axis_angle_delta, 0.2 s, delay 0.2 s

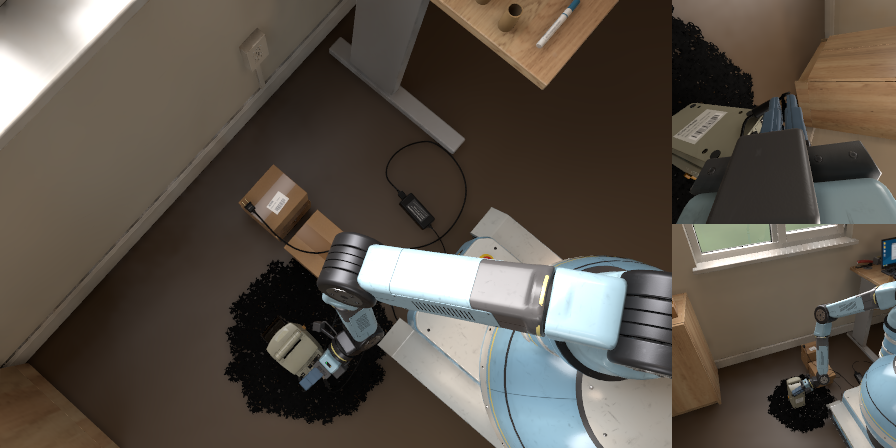R 433 468 216, 8 91 -41, 4 41 91, 9. Camera 538 281 1764, 7 -12 -99, -76 -65 2

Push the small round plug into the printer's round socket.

position: -0.1 -0.3 -0.9; gripper: 0.0
